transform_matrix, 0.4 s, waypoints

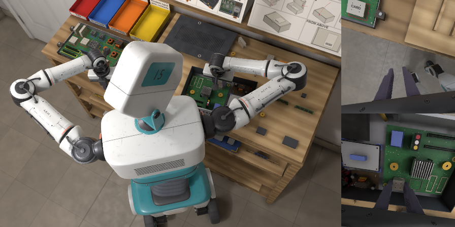R 377 -326 43, 18 -11 -98, 51 86 0, 31. L 420 170 108, 0 0 -100, -25 -97 0, 26. Base. Camera -433 -78 1448, 45 1 -89, -18 -98 -10
right matrix: -0.841 0.510 0.181 0.377 0.498 0.860 -0.111 -0.326 -0.212 -0.003 -0.977 0.043; gripper: 0.031
left matrix: 0.968 -0.252 -0.004 0.420 -0.252 -0.968 -0.001 0.170 -0.004 0.002 -1.000 0.108; gripper: 0.026
base: 0.000 0.000 0.000

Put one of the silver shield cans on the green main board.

right matrix: -0.841 0.511 0.179 0.373 0.500 0.860 -0.103 -0.325 -0.207 0.003 -0.978 0.023; gripper: 0.001
left matrix: 0.968 -0.253 -0.005 0.421 -0.253 -0.968 0.000 0.170 -0.005 0.001 -1.000 0.107
